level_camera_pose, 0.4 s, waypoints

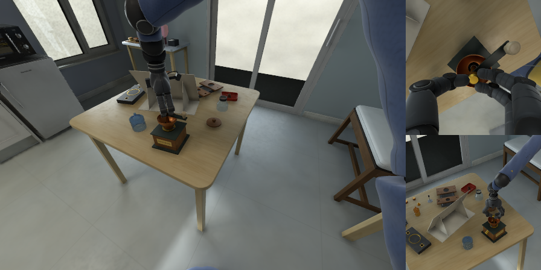R -162 373 556, 0 100 0, 40 0 -92, 12, tips 0 -19 158, 15 16 160, -15 14 160. Base. Camera 554, 0 68 74, 100 0 0
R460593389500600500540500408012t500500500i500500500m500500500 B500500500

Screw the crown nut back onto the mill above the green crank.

R460593389499600500459499409000t500508496i500492496m500494497
